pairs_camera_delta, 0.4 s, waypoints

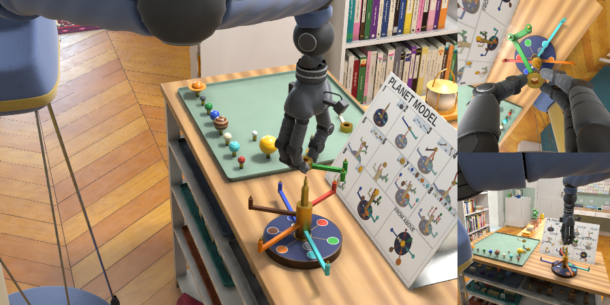R 157 10 1554, -1 87 50, -71 35 -61, 21, tips 0 -22 175, 15 21 177, -15 23 177. Base. Camera 1047, -1 -85 -53

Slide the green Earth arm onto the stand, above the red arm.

position x=+2 y=+5 z=-17 rotation rx=-0.5 ry=+0.3 rz=+0.0 grip=-15 thumb thumb_x=+0 thumb_y=+24 thumb_z=-10 index index_x=+0 index_y=-18 index_z=-7 middle middle_x=+0 middle_y=-20 middle_z=-8 | base forward=+0 left=+0 turn_left=+0.0
